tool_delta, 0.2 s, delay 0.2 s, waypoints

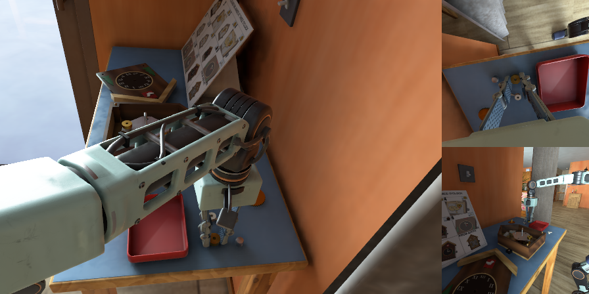R 55 514 323, 0 100 -1, -97 -1 -24, 22. Camera 540, 9 66 75, 99 -13 0

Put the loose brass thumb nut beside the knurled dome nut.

R500500501500500499512
